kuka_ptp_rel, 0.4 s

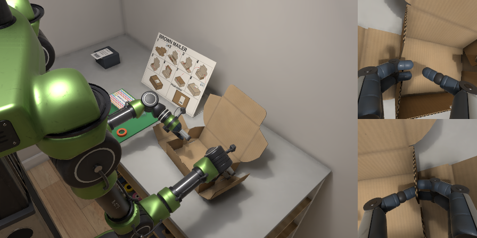R joints -6 4 96 36 -71 86, 599 -121 856, 47 -6 -88, -7 -100 3, 0, tips 0 -7 128, 12 7 130, -12 7 130. L joints 1 -2 101 59 -75 78, 553 98 875, 47 -28 -84, -2 -95 31, 16, tips 0 17 129, 12 -15 131, -12 -16 131. Torso joints 661. Base. Camera 28 -652 1839, 40 62 -68, 84 -54 0

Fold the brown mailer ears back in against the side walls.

R: PTP_REL {A1 -0.98, A2 -7.24, A3 0.39, A4 5.09, A5 14.65, A6 -12.44}
L: PTP_REL {A1 0.00, A2 0.07, A3 -0.11, A4 0.00, A5 0.01, A6 -0.02}
L: GRIP(17.8)
